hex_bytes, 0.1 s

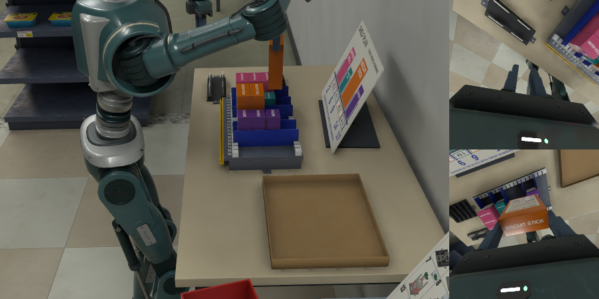R 131 598 1597, -1 100 0, -10 0 -99, 89. L -96 695 1937, 0 100 0, 37 0 -93, 24. Base. Camera 1797, -1 51 86, 100 3 0

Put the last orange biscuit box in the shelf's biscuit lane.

7E576F8EF80380178A395800800800800800800C80800800800
